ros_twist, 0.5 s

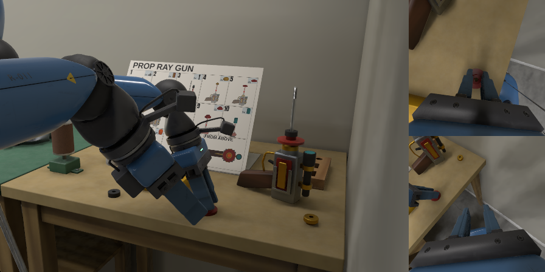R 327 -130 116, 61 -5 -79, -9 -100 0, 31. L 464 34 22, 26 -27 -93, -71 -70 0, 22. Base. Camera 90 -549 356, 51 82 -27, 85 -52 2

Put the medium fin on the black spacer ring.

right_twist: {linear: {x: 0.000, y: 0.000, z: 0.000}, angular: {x: 0.00, y: 0.00, z: 0.00}}
right_gripper: {position: 0.031}
left_twist: {linear: {x: 0.000, y: 0.000, z: 0.022}, angular: {x: 0.00, y: 0.00, z: 0.00}}
left_gripper: {position: 0.000}
cmd_vel: {linear: {x: 0.000, y: 0.000}, angular: {z: 0.000}}
